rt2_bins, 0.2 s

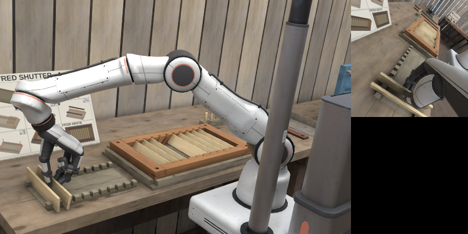R 465 488 53, 1 17 -99, -1 -99 -17, 7, tips 22 51 176, 34 79 178, 9 80 178, -14 57 94, -31 56 85. Base. Camera -679 1062 725, 70 -63 -33, -64 -76 11

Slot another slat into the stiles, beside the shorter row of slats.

0 128 128 128 128 128 128 248 128 126 128 128 130 128 128 124 128 128 128 128 128 128 128 128 128 128
